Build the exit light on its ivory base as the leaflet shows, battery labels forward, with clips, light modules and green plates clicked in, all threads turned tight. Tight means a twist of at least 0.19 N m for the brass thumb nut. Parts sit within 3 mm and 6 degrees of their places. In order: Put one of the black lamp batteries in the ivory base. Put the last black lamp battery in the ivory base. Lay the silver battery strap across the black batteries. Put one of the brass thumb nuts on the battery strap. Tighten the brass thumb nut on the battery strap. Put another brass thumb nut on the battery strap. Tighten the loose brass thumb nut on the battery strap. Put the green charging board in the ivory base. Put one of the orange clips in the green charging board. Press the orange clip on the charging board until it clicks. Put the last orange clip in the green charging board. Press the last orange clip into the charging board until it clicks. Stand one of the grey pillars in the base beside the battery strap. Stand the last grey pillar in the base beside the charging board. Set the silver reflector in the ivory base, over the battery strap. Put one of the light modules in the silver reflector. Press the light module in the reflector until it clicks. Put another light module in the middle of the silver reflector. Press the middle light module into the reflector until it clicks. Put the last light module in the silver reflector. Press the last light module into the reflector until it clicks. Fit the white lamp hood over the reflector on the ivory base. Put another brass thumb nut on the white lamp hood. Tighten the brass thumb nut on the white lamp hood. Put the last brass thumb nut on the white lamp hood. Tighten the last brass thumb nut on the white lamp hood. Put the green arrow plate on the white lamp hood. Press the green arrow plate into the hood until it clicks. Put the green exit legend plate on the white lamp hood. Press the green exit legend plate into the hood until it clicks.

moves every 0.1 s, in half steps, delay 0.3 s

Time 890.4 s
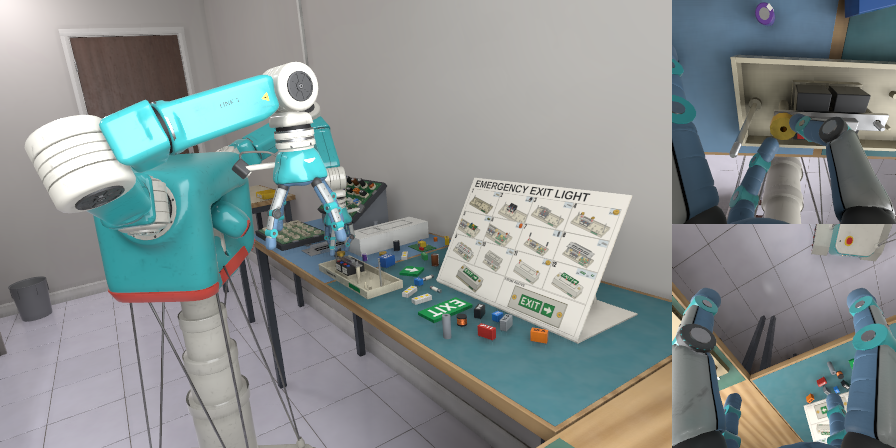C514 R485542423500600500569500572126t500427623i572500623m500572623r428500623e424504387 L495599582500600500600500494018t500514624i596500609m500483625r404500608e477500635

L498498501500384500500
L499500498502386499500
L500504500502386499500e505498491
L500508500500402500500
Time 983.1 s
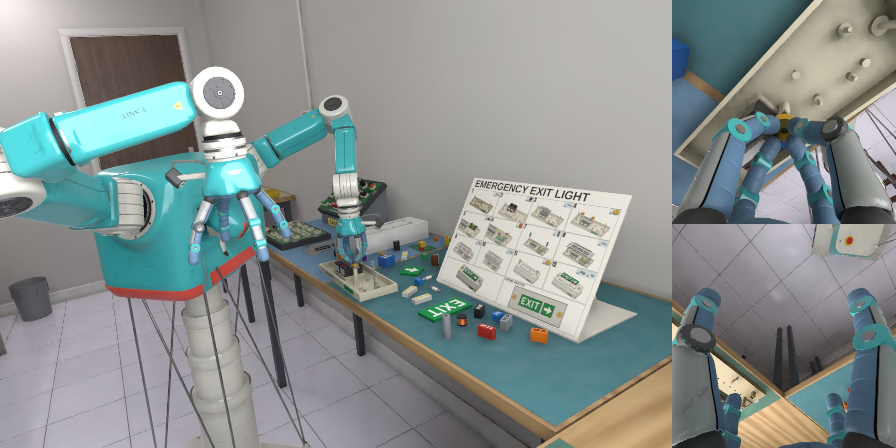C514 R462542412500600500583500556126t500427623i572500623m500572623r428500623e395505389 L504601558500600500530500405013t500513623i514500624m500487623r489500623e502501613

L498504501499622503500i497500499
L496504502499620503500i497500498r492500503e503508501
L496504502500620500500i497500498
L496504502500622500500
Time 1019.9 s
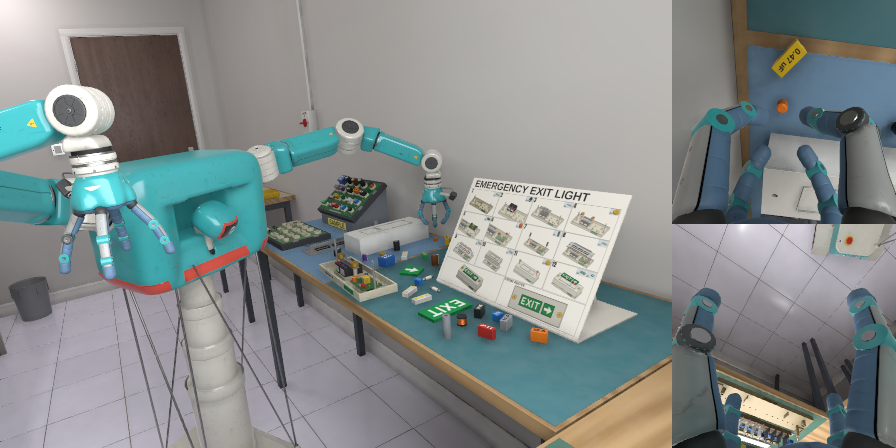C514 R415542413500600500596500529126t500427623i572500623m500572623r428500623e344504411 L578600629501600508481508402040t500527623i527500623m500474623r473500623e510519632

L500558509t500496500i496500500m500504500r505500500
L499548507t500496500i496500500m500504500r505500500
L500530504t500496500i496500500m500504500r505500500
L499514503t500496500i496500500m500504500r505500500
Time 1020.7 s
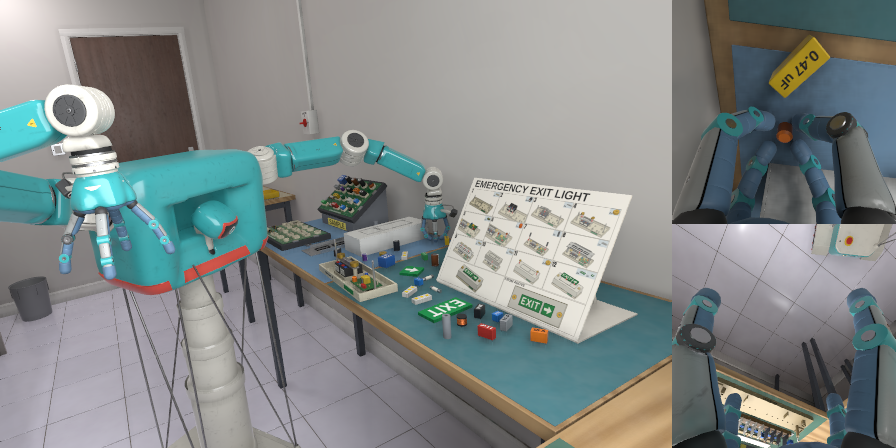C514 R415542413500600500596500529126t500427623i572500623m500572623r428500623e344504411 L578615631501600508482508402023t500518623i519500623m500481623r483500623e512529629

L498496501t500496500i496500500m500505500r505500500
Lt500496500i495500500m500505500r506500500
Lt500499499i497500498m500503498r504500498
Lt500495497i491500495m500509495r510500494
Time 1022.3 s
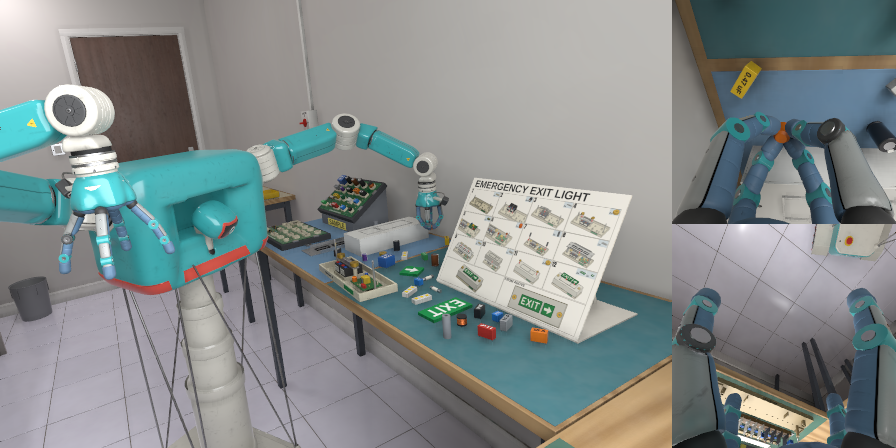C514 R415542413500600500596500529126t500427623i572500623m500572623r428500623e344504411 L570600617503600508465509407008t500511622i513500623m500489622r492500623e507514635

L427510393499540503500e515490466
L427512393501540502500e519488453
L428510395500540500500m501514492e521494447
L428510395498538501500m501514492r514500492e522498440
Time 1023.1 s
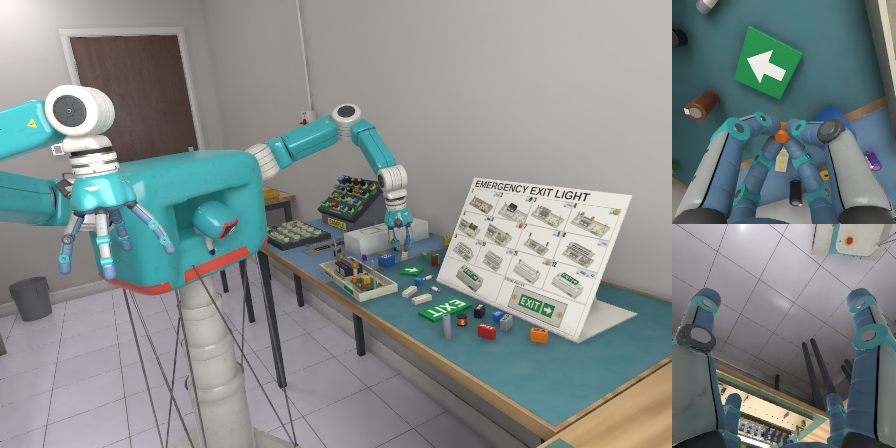C514 R415542413500600500596500529126t500427623i572500623m500572623r428500623e344505411 L539602570507600505420509441008t500511622i513500623m500489622r492500623e511508622

L439508412498520501500m502514492e508506416
L456504437498514501500m502514492
L474500461500508500500m502514492
L488500484m502514492
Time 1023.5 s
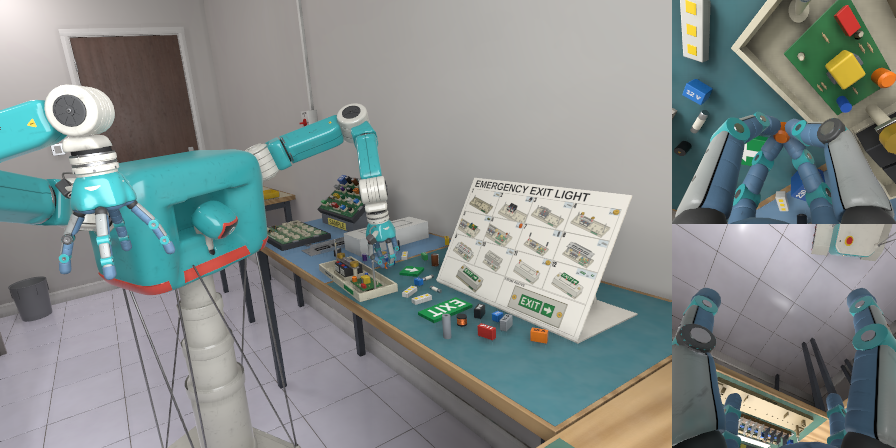C514 R415542413500600500596500529126t500427623i572500623m500572623r428500623e344504411 L524605547509600504408509462008t500511622i513500623m500489622r491500623e515509603

Lm502514492
L498498501498500501500m502514492
Lm502514492
Lm502514492
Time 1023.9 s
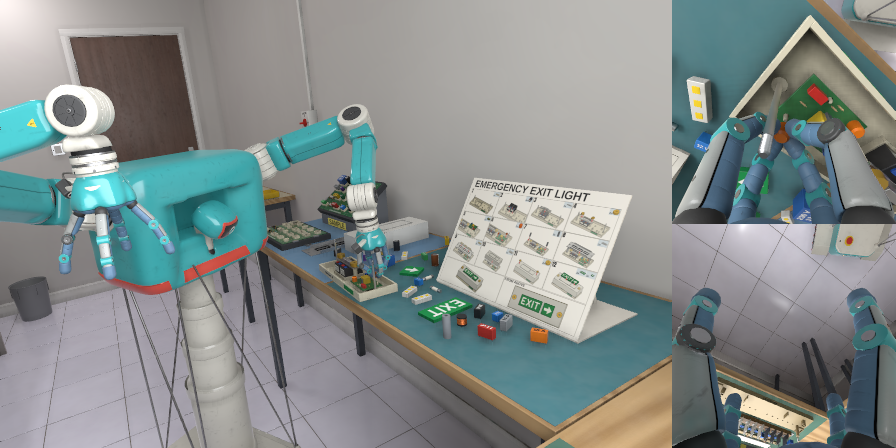C514 R415542413500600500596500529126t500427623i572500623m500572623r428500623e344504411 L517606537508600503406509468008t500511622i513500623m500489622r491500623e516509593

Lt501491495m502514492r514501492
L499502503498500496500t501491495i483501490m503514492r514501492
L498506505t501491495i483501490m503514492r514501492
L497508504t501491495m503514492r514501492
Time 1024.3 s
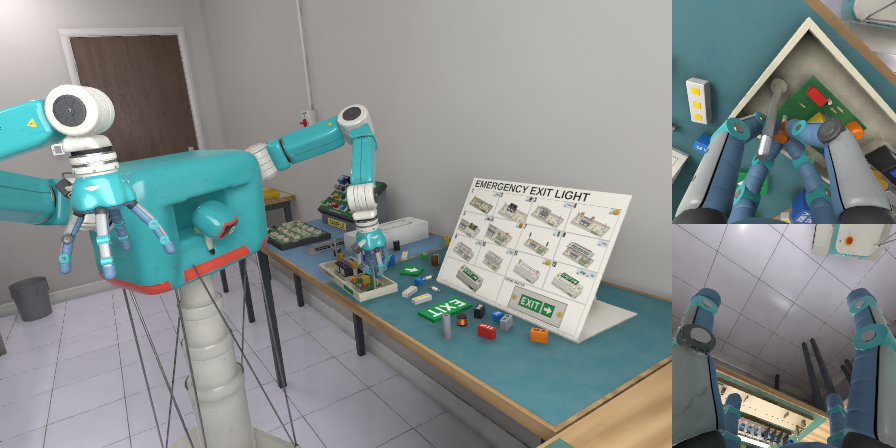C514 R415542413500600500596500529126t500427623i572500623m500572623r428500623e344504411 L517606537508600503406508468008t500511622i513500623m500489622r491500623e516510594

L499506503499500498500t501491495m503514492r514501492
L500506500t501491495m503514492r514501492
L500506500t501491495m503514492r514501492
L498506501i483501490m503514492r514501492
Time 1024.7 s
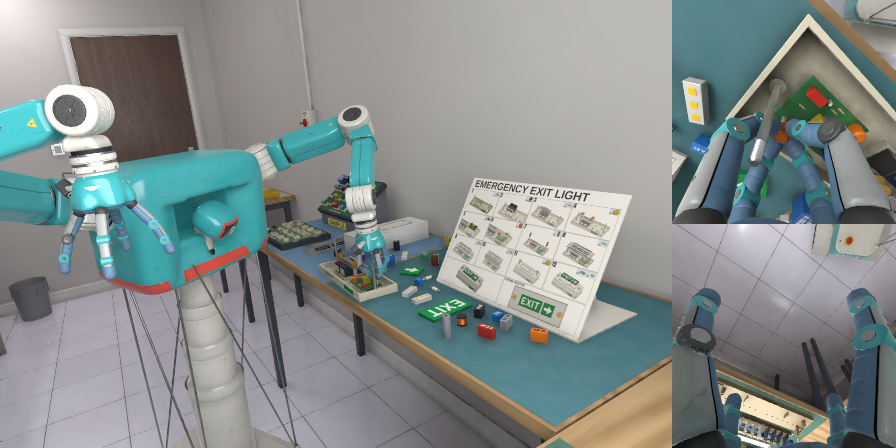C514 R415542413500600500596500529126t500427623i572500623m500572623r428500623e344504411 L517608537509600502406510468008t500511622i513500623m500489622r491500623e516510594

L498506501i483501490m503514492r513501492
L498506501i483501490m503514492r513501492
L498506501i483501490m503514492r513501492
Li483501490m503514492r513501492
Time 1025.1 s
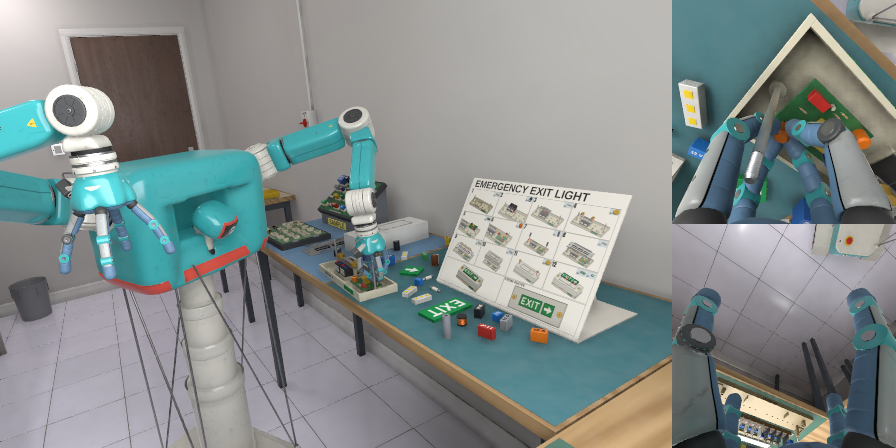C514 R415542413500600500596500529126t500427623i572500623m500572623r428500623e344504411 L517609537510599502406510468008t500511622i513500623m500489622r491500623e516511593

Li483501490m503514492r513501492
Lt501491494i483501490m503514492r513501492
Lt501491494i483501490m503514492r513501492
Lt501493496i487501493m502510494r510501494
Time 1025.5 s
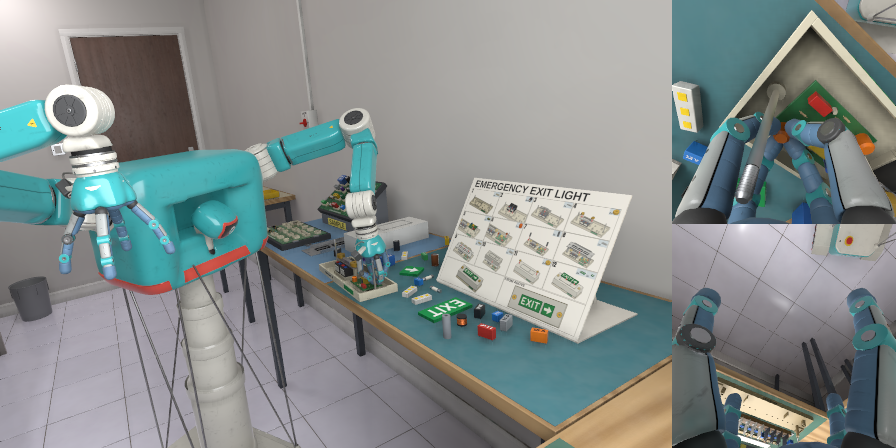C514 R415542413500600500596500529126t500427623i572500623m500572623r428500623e344504411 L517611537510599502406510468008t500511622i513500623m500489622r491500623e516512593

Lt500498499i495500498m501504498r503500498
Lt500501500i501500500m500499500r499500500
Lt500502500i502500500m500498500r498500500
Lt500503500i503500500m500497500r497500500
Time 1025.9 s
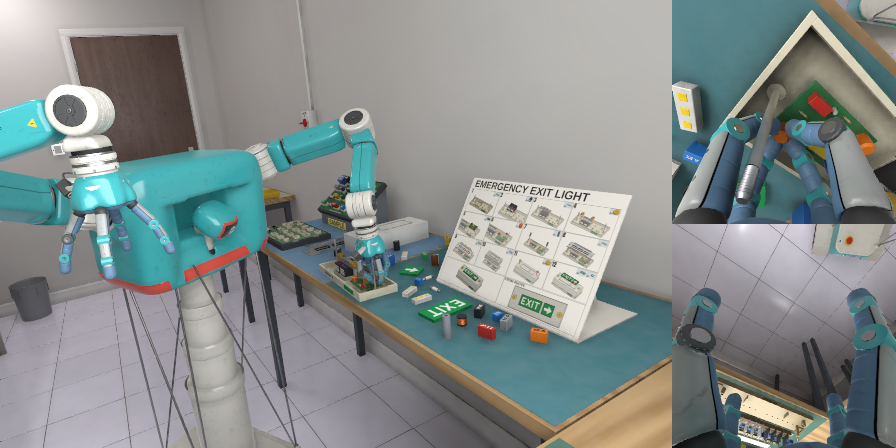C514 R415542413500600500596500529126t500427623i572500623m500572623r428500623e344504411 L517611537510599502406510468008t500511622i513500623m500489622r491500623e516512593

Lt500503500i503500500m500497500r497500500
hold
L501490502501500506500t500502500i501500500m500497500r495500500
L501480502499500512500t500502501
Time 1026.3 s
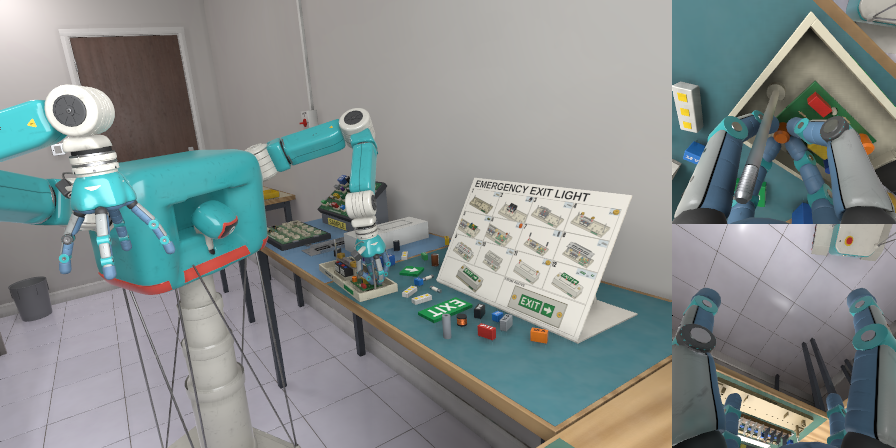C514 R415542413500600500596500529126t500427623i572500623m500572623r428500623e344504411 L517611537510599502406510468013t500513622i516500623m500487623r489500623e516512593

L502478499497500513500
L503482496497500513500
L501488497t500501500
L500494500499500503500
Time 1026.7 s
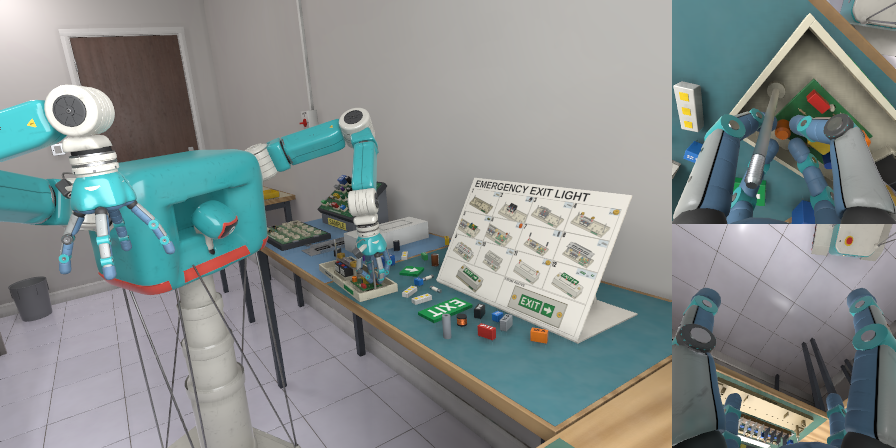C514 R415542413500600500596500529126t500427623i572500623m500572623r428500623e344504411 L517609537506600501405506468019t500516622i518500623m500484623r484500623e516512594

hold
hold
Lt500496500i496500500m500503500r503500500
Lt500495500i495500500m500504500r504500500
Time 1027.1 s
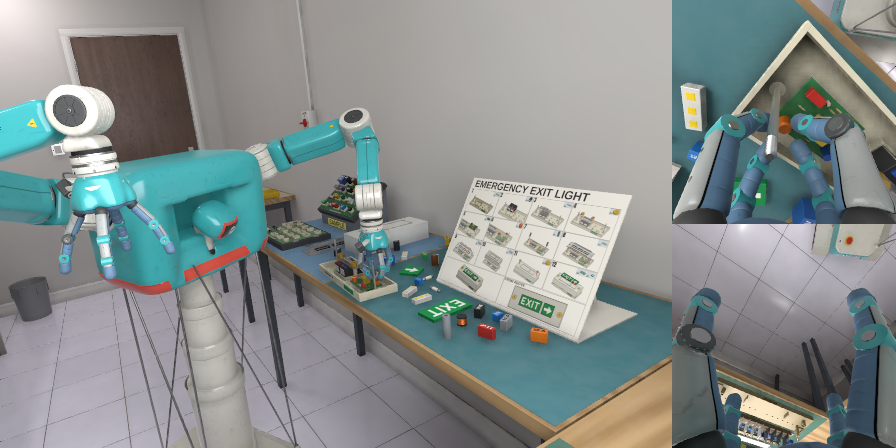C514 R415542413500600500596500529126t500427623i572500623m500572623r428500623e344504411 L518607537500600500405500468021t500518623i518500623m500483623r483500623e516512596

Lt500495500r504500500
Lt500495500i495500500m500504500r505500500
Lt500495500i495500500m500504500r505500500
Lt500495500i495500500m500504500r505500500
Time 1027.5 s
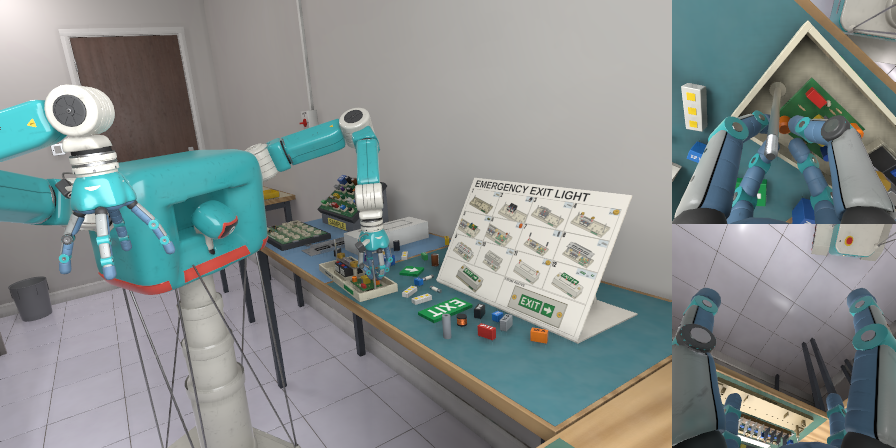C514 R415542413500600500596500529126t500427623i572500623m500572623r428500623e344504411 L518607537500600500405500468015t500514623i514500623m500485623r485500623e516512596

Lt500495500i495500500m500505500r505500500
Lt500495500i495500500m500505500r505500500
L498502501t500495500i494500500m500505500r506500500
L498508501i494500499m500506500r506500499
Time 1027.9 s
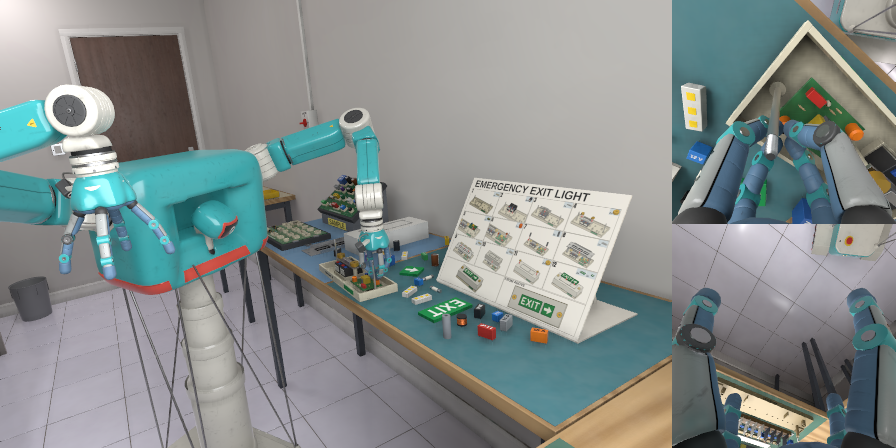C514 R415542413500600500596500529126t500427623i572500623m500572623r428500623e344504411 L518607537500600500405500468005t500508623i509500623m500490623r490500623e516512596

L499510503t500495498i493500497m500505498r506500497
L501512502t500490495i487500493m500511494r513500493
L500516500m500511493
L498520501t500490495i487500493r513500493
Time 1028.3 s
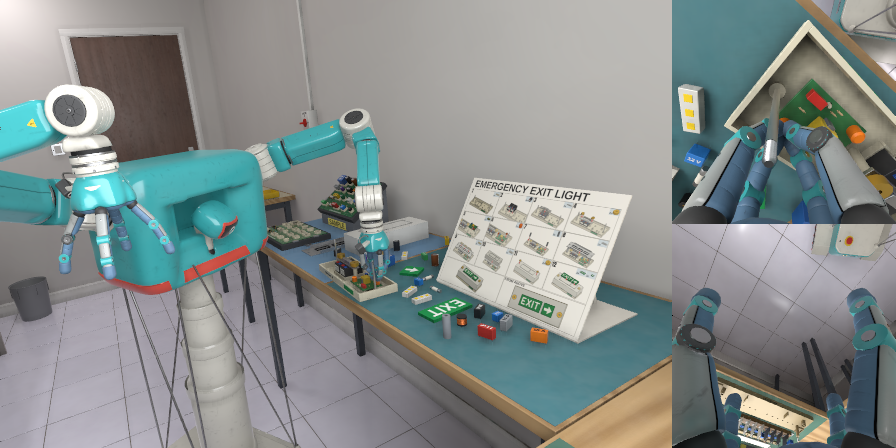C514 R415542413500600500596500529126t500427623i572500623m500572623r428500623e344504411 L517608537500600500405500468001t500506625i508500625m500492625r492500625e517513596

L498522501t500490494i485500492m500513493r515500492
L498524501t500489494i484500491m500514492r516500491
Lt500488493i483500490m500516491r517500490
L498526501t500487493i482500489m500517490r519500489
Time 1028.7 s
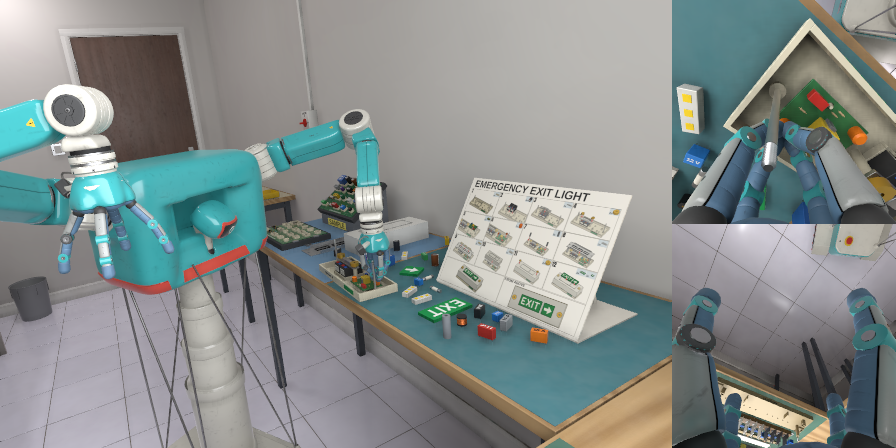C514 R414542413500600500596500529126t500427623i572500623m500572623r428500623e344504411 L518609537501600500405500468000t500506625i507500625m500492624r492500625e517513596

Lt500486492i481500488m500518489r520500488
Lt500486491i479500487m500520488r521500487
Lt500485491i478500486m500521487r522500486
Lt500484490i477500485m500522486r524500485
Lt500483489i476500483m500523484r525500483
L502498499500500500500
L500490500t500492493i486500489m500514490r515500489
L498482501t500509498i506500496m500495497r495500496
L496468502499498498500t500521500i520500499m500479501r481500499
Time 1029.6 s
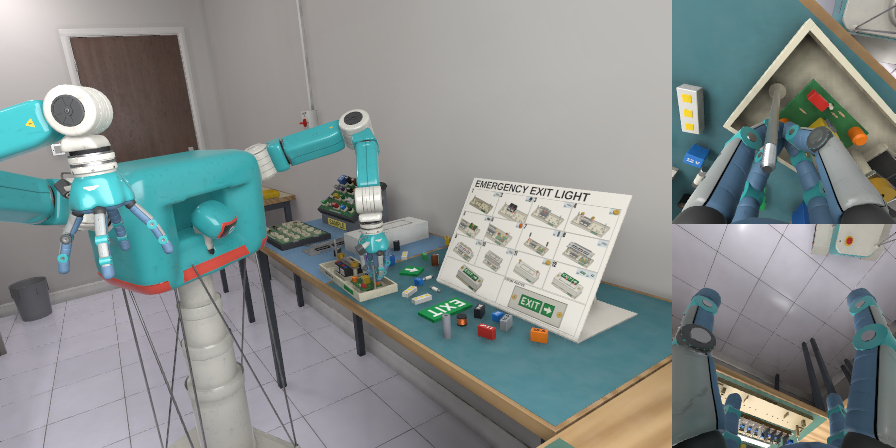C514 R414542413500600500596500529126t500427623i572500623m500572623r428500623e344504411 L518609537501600500405501468000t500505624i507500625m500492624r492500625e517513596

L498454501500496500500t500521501i520500501m500479502r480500501
L500432500500492500500m500484502
L499410498500486500500
L498394492500480500500e482448518
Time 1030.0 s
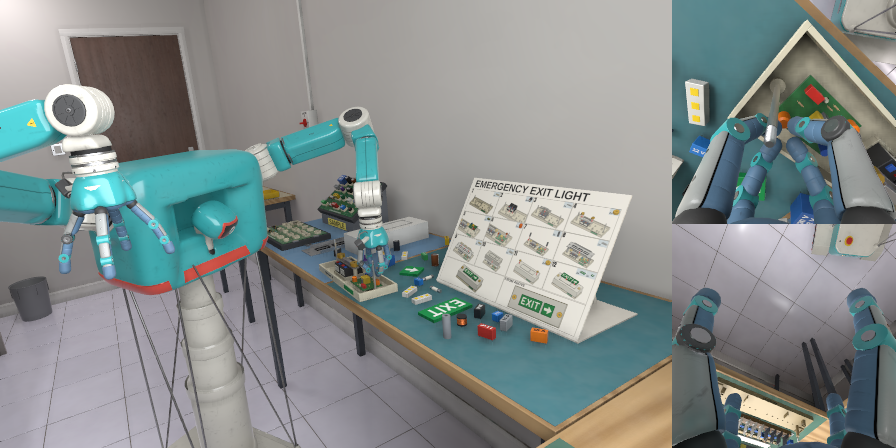C514 R415542413500600500596500529126t500427623i572500623m500572623r428500623e344504411 L517604537501600500406501467022t500519623i516500622m500484622r484500622e516511597

L497398477500478500500e482450500
L500440440500476500500e491476455
L500490404501474502500e498504410
L499518389501472502500e496520388
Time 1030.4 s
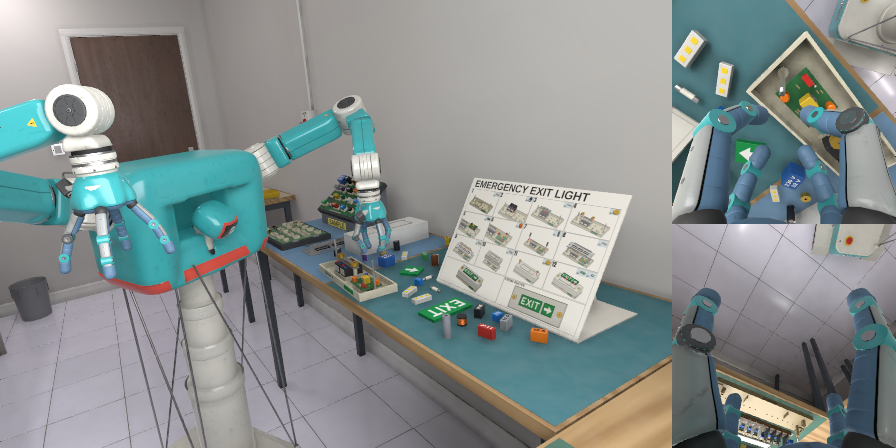C514 R415542413500600500596500529126t500427623i572500623m500572623r428500623e344504411 L518584535501600500410501456042t500528623i527500624m500473624r473500624e513502601

L498526387500474500500
L497528390499476498500
L498528392499476498500
L499526398499480498500
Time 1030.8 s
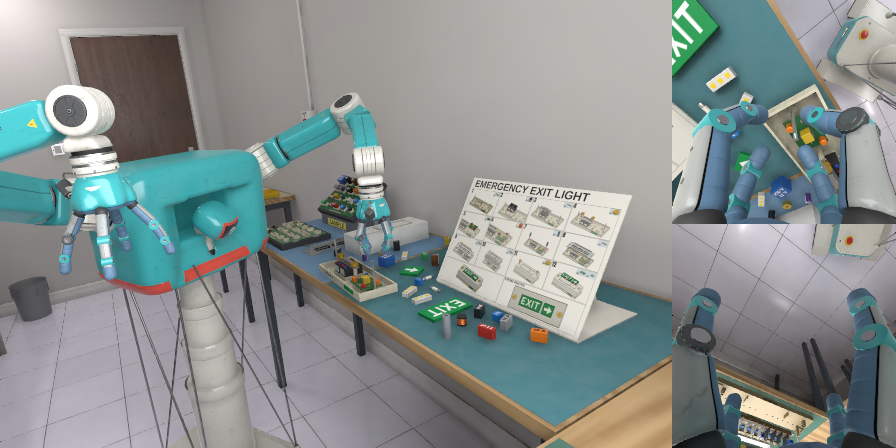C514 R415542412500600500596500529126t500427623i572500623m500572623r428500623e344504411 L518582515500600501421500439042t500528623i527500624m500472624r472500624e512501585

L499522407497484499500
L500516431497490499500
L499508458
L499502480500498500500
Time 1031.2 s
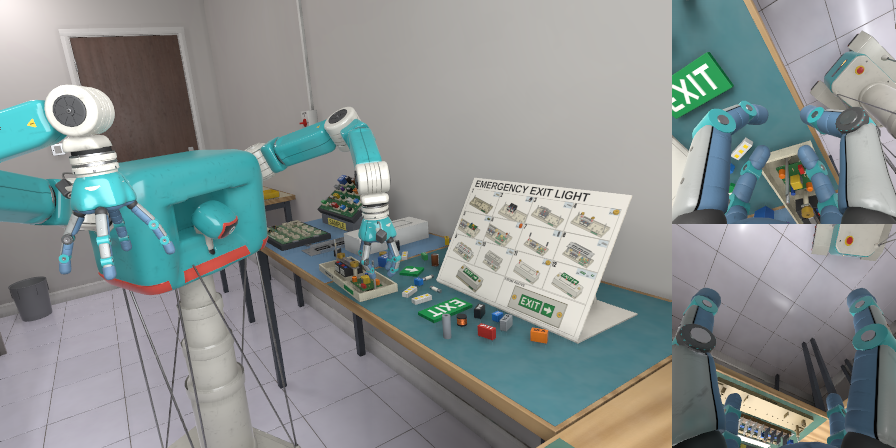C514 R415542413500600500596500529126t500427623i572500623m500572623r428500623e344504411 L518590489500600500433500426042t500528623i527500624m500472624r472500624e506513557

hold
hold
hold
hold
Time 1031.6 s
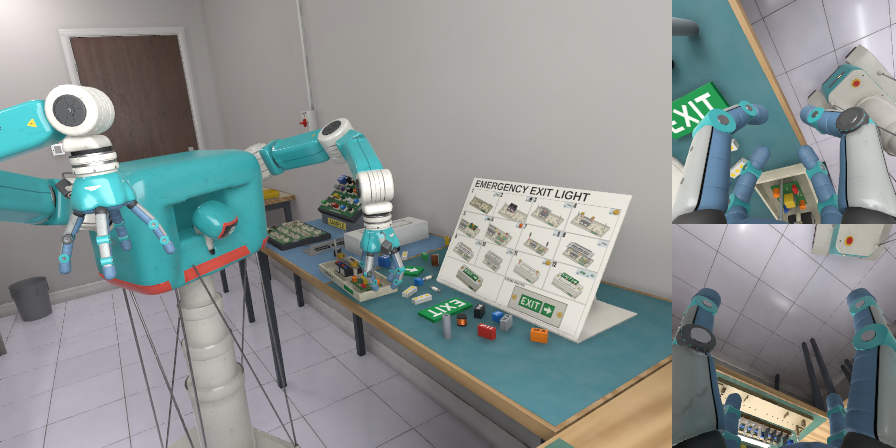C514 R415542413500600500596500529126t500427623i572500623m500572623r428500623e344504411 L518591483499600500435500424042t500528623i527500624m500472624r472500624e503517551

hold
L501496502
hold
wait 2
B504500500
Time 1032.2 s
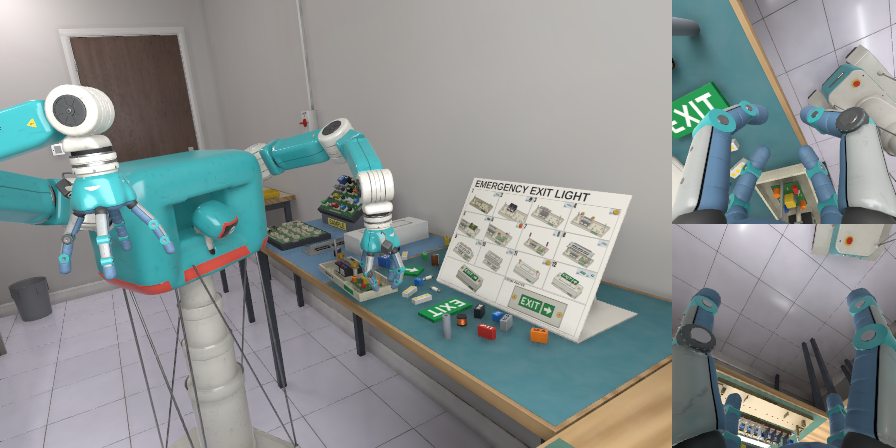C514 R415542413500600500596500529126t500427623i572500623m500572623r428500623e344504411 L518591484500600500434500424042t500528623i527500624m500472624r472500624e503517552

B515500500
B530500500
L505502497500500500500 B543500500
B550500500
L500498500 B552500500
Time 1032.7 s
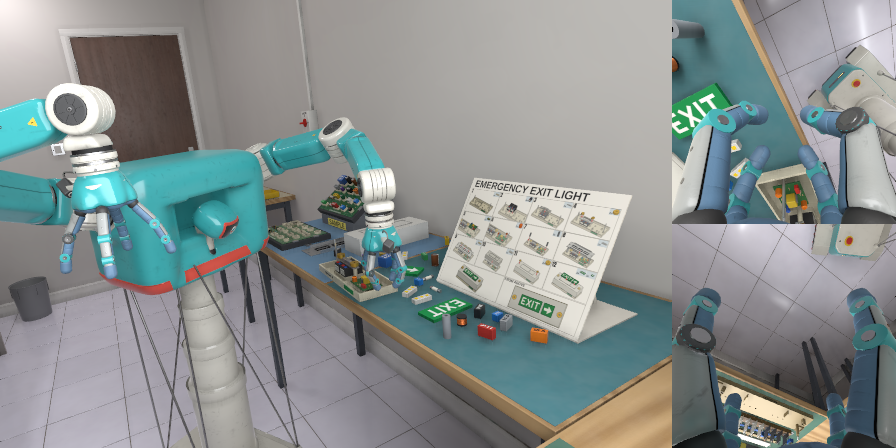C514 R417541412500600500596500529126t500427623i572500623m500572623r428500623e347504409 L520590482500600500434500424042t500528623i527500624m500472624r472500624e505517550

B547500500
B538500501
B525500501
hold
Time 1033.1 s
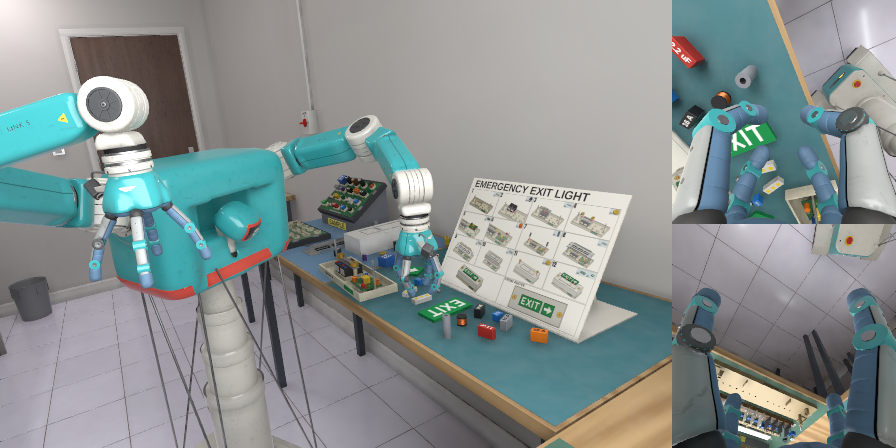C514 R435542399500600500596500529126t500427623i572500623m500572623r428500623e364504398 L538591470500600500434500424042t500528623i527500624m500472624r472500624e522517539

hold
hold
hold
hold
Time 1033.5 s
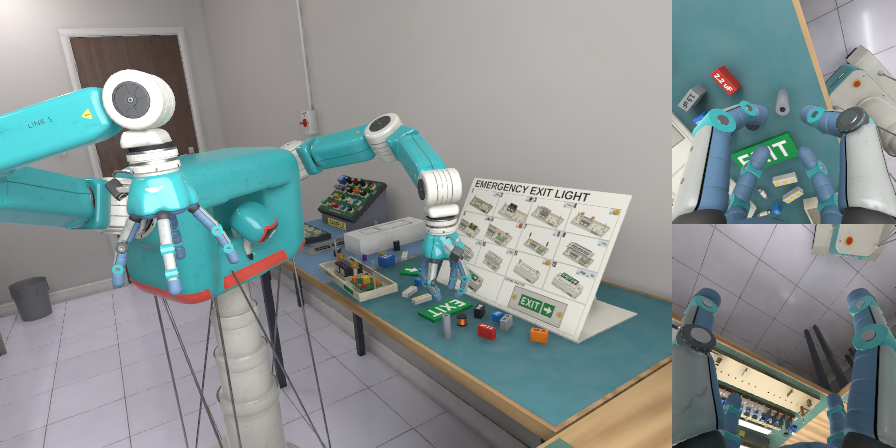C514 R444542393499600501596500529126t500427623i572500623m500572623r428500623e373504392 L547591464500600500434500424042t500528623i527500624m500472624r472500624e531517532

hold
hold
hold
hold
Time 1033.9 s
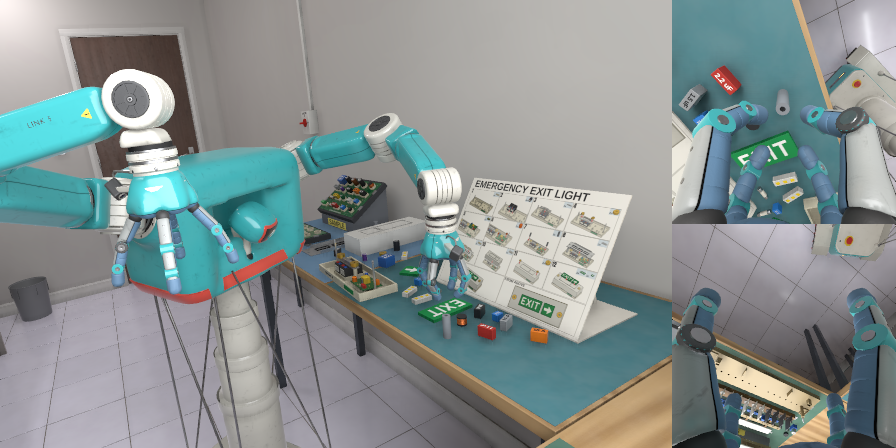C514 R444542393500600500596500529126t500427623i572500623m500572623r428500623e373504392 L547591464500600500434500424042t500528623i527500624m500472624r472500624e532517532

L500516500t500494500i494500500m500506500r506500500
L500536500
L501556502t500494500i494500500m500506500r506500500
L503562501t500494499i493500499m500506499r506500499
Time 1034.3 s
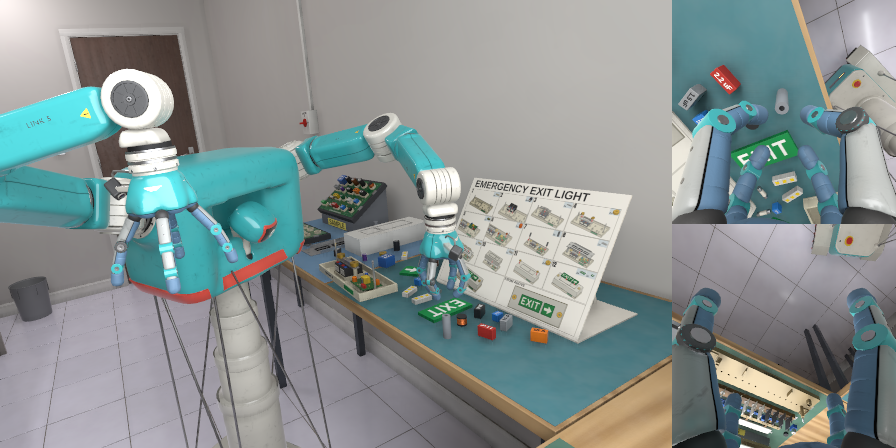C514 R444542393500600500596500529126t500427623i572500623m500572623r428500623e373504392 L547591464500600500434500424042t500528623i527500624m500472624r472500624e531517532

L500552500t500494500i493500500m500506500r506500500
L498532501t500495500i494500500m500506500r506500500
L500514500t500495500i494500500m500505500r505500500
Lt500495500i494500500m500506500r506500500
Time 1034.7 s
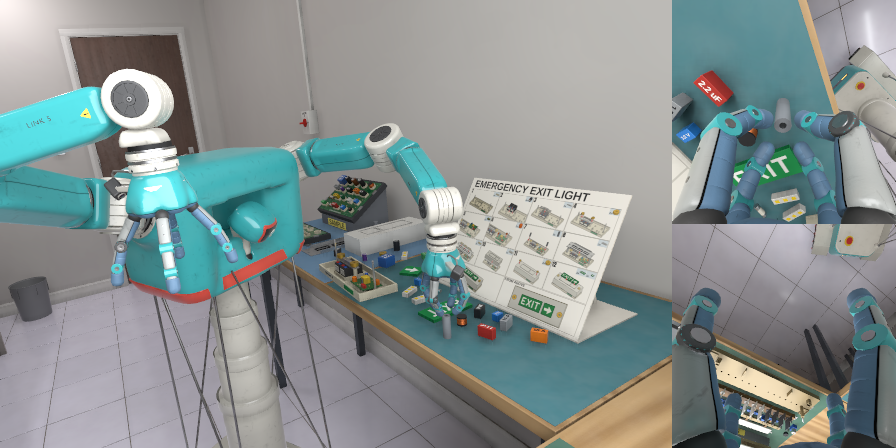C514 R444542393500600500596500529126t500427623i572500623m500572623r428500623e373504392 L547602464500600500435500424028t500520623i521500624m500479623r479500624e531524531

Lt500495500i494500500m500506500r506500500
Lt500495500i493500499m500506499r506500499
Lt500497498i494500497m500506497r506500497
Lt500493495i488500492m500512493r512500493
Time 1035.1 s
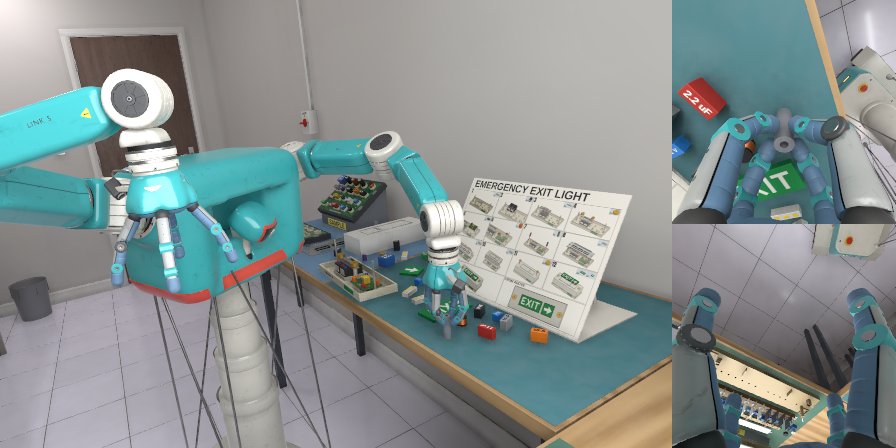C514 R444542393500600500596500529126t500427623i572500623m500572623r428500623e373504392 L547607464500600500435500424014t500513623i513500624m500486624r486500624e531528530

L497494504t500489493i482500488m500517489r518500489
L496480511
L497462526i483500490m500516491
L492448557
